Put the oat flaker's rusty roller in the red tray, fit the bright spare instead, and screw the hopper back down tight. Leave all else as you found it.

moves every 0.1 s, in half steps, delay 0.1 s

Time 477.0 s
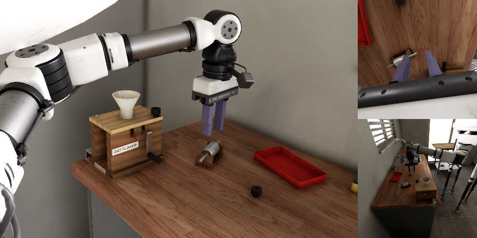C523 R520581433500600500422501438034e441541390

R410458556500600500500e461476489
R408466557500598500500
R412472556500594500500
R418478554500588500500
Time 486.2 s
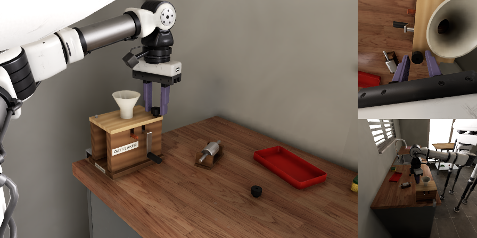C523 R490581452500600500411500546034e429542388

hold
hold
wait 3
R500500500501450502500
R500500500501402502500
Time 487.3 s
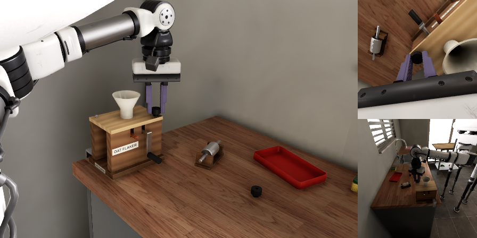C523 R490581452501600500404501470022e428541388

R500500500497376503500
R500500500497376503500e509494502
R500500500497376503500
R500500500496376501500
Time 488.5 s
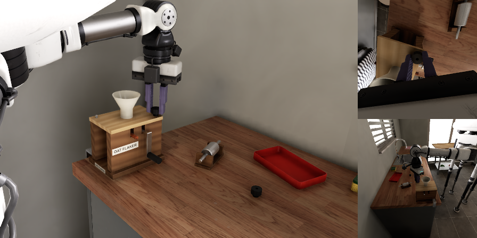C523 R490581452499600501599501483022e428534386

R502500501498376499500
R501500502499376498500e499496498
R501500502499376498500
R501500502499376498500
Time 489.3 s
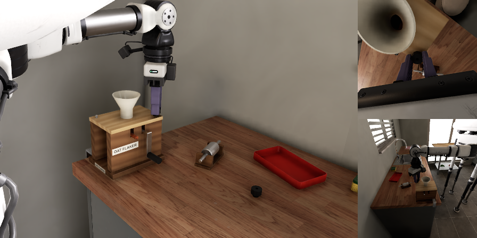C523 R490581452499600500497500600022e430529385

R500500500500474500500
R500500500499490498500
hold
hold
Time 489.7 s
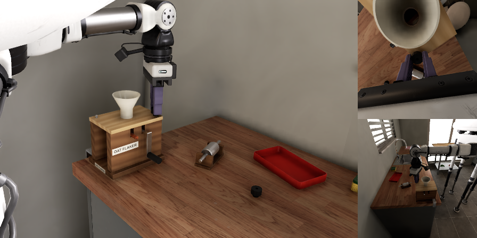C523 R490581452500600500471500596022e430528384

R502500499500500500500
hold
hold
hold
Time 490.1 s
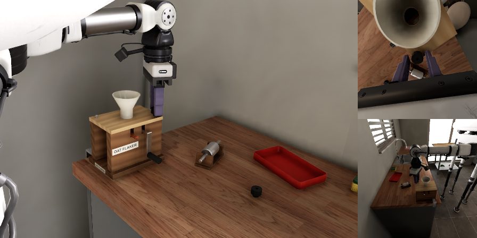C523 R490581452500600500471500596034e430528384

R498500501502550499500
R498500501502600499500
R500502500500622500500
R502500499500622500500
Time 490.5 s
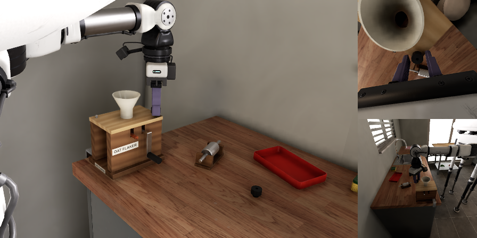C523 R490581452500600500504500600034e429530384

R500500500499624498500
R498500501499624498500
R498502501500624500500
R500500500502624499500
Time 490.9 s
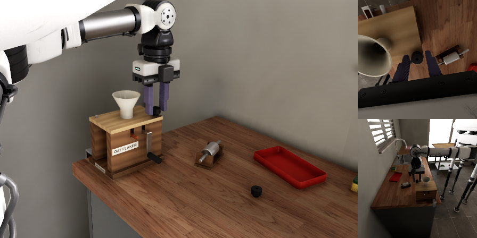C523 R490581452500600500580500560034e429533386

R502500499501624498500
R500500500499624498500
R500502500500624500500
R500500500502624499500
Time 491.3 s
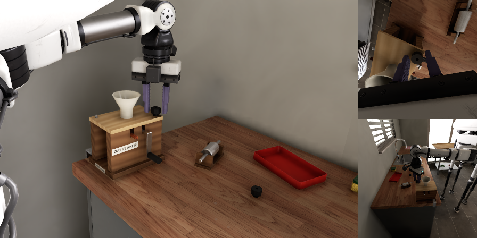C523 R490581452500600500597500475034e428536386

R500500500499624498500
R498500501500624500500
R500500500500624500500
R500500500499624498500
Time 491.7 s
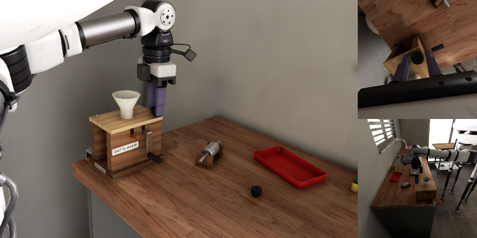C523 R490581452500600500541500409034e428538387

R500500500499624498500
R500500500501624498500
R500500500502624499500
R500500500500624500500
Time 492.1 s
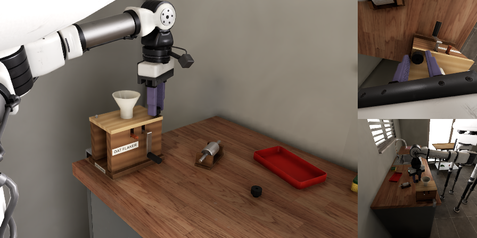C523 R490581452500600500454500411034e428540387

R500500500500624500500
R500500500499624498500
R500500500499624498500
R500500500500618500500
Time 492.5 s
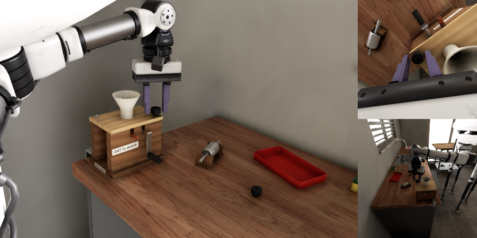C523 R490581452500600500402500480034e428541388

R500502500502588499500
R500500500502554499466
R500500500500526500500
hold
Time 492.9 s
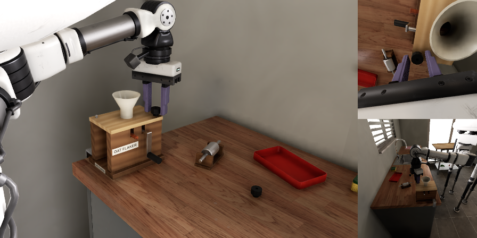C523 R490581452500600500410500543034e428542388

R500500500500502500500
hold
hold
hold
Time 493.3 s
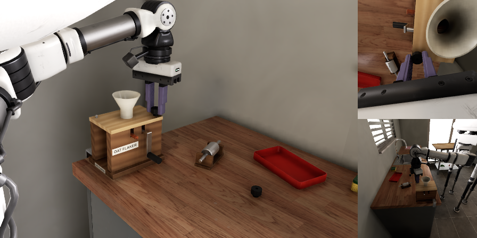C523 R490581452500600500412500547022e428542388

hold
R500500500500450500500
R500500500500400500500
R500500500500378500500
R500500500498376501500
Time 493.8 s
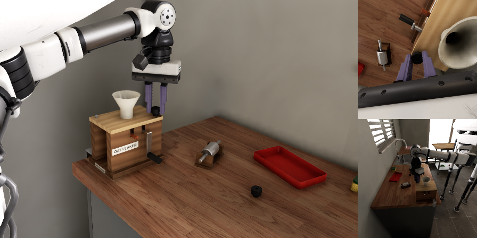C523 R490581452500600500400500504022e428542388

R500500500499376502500
R500500500499376502500
R500500500499376502500
R500500500499376502500e504498501
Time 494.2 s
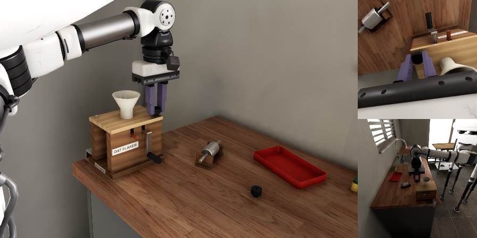C523 R490581452501600501434501424022e428540387

R500500500498376501500
R500500500496376501500
R500500500496376501500
R500498500496376501500
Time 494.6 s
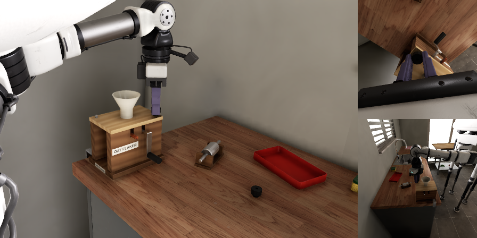C523 R490581452500600501518501402022e427539387

R500498500496376501500
R500498500496376501500
R501498502496376499500
R502498501496376499500
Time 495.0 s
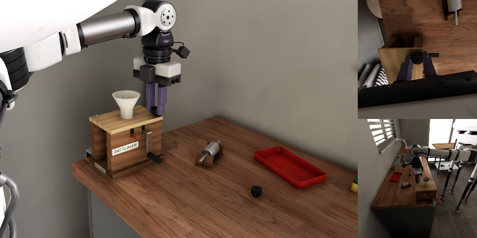C523 R490581452499600501588501452022e428537386

R501498502498376499500
R501498502498376499500
R501498502498376499500
R502498501498376499500
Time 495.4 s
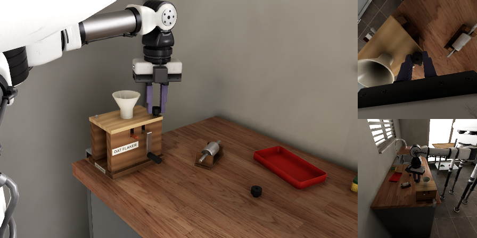C523 R490581452499600501593501538022e428534386

R502498501499376498500
R501498502499376498500
R501498502499376498500
R501498502499380498500
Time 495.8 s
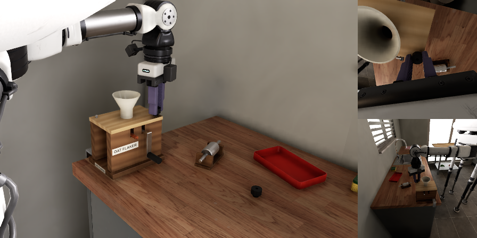C523 R490581452499600500529500596022e429531385

R501498502499410498500
R501498502499446498512
R502498499499474498500
R502498499499490498500
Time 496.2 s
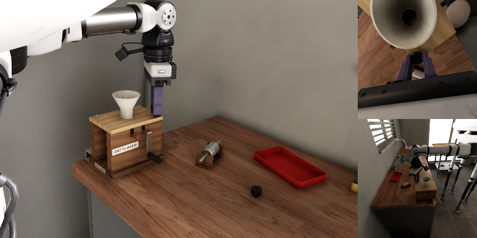C523 R490581452499600500473500596022e430528384

hold
hold
R500500500500500500500
hold
hold
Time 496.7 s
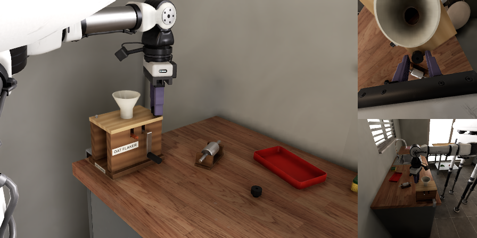C523 R490581452500600500471500596034e430528384

hold
R498500501500550500500
R498500501499600498500
R500500500499622498500
R500500500502622499500
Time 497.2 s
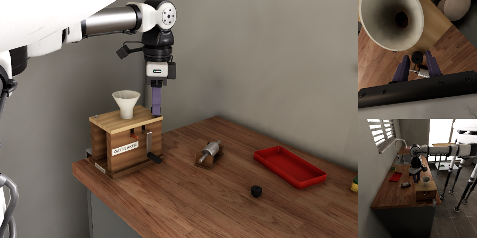C523 R490581452500600500505500600034e430529385

R500500500502624499500
R500500500499624498500
R500500500499624498500
R500502500502624499500
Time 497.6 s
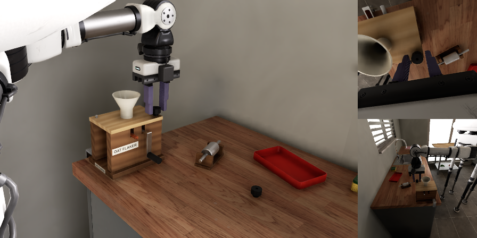C523 R490581452500600500580500560034e429532385

R500500500502624499500
R500500500500624500500
R500500500499624498500
R500502500499624498500
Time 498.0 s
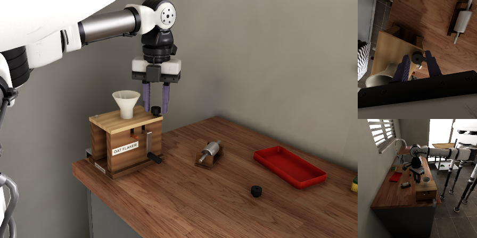C523 R490581452500600500597500475034e428535386

R500500500500624500500
R500500500500624500500
R500500500499624498500
R500500500499624498500
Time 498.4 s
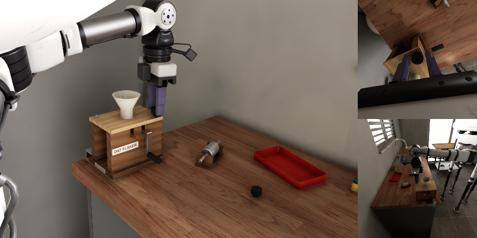C523 R490581452500600500541500409034e429538387

R500500500501624498500
R500500500502624499500
R498500501500624500500
R500500500500624500500
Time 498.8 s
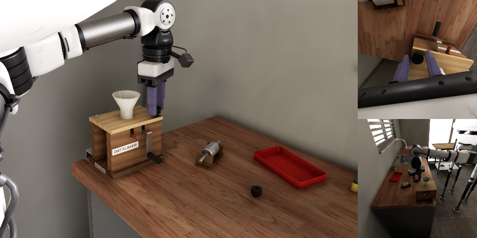C523 R490581452500600500454500411034e428540387

R500500500499622498500
R500500500499624498500
R500500500500624500500
R500500500502618499500
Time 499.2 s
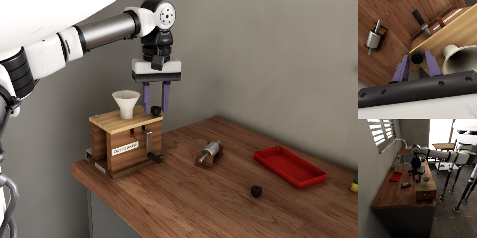C523 R490581452500600500402500479034e428541388

R500500500500588500500
R500500500500554500466
R500502500500526500500
R500500500500510500500
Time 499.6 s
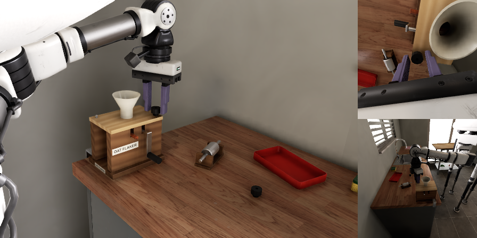C523 R490581452500600500410500543034e429542388

hold
hold
hold
hold
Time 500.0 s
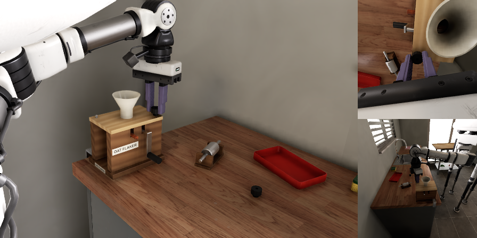C523 R490581452500600500412500547022e429542388

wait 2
R500500500500450500500
R500500500500402500500
R500500500500378500500
R500500500500376500500
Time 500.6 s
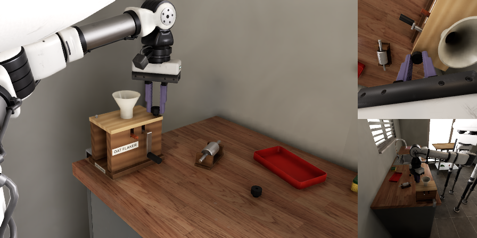C523 R490581452500600500400500504022e428542388

R500500500501376502500
R500500500499376502500e502500499
R500500500499376502500
R500500500499376502500
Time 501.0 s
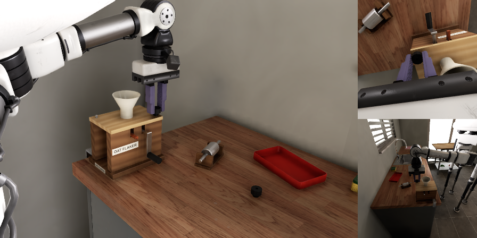C523 R490581452501600500435501424022e428541387

R500500500499376502500
R500500500499376502500
R500500500498376501500
R500500500496376501500
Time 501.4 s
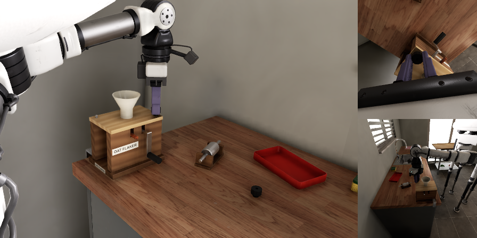C523 R490581452500600501518501402022e428539387

R500500500496376501500
R500500500496376501500
R500500500496376501500
R500500500496376501500
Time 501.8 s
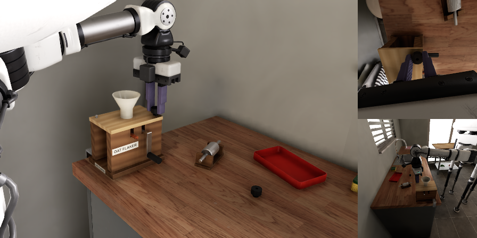C523 R490581452500600501588501452022e428537386

R500500500498376501500
R500500500498376499500
R500500500498376499500
R501500502498376499500
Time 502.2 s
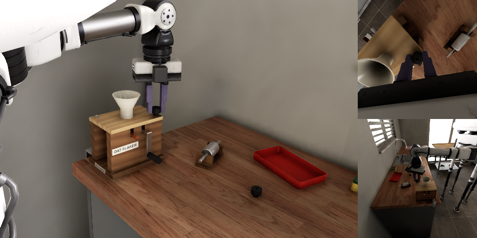C523 R490581452500600501592500538022e428534386

R502500501498376499500
R502500501498376499500
R502500499498376499500
R500500500498382499500
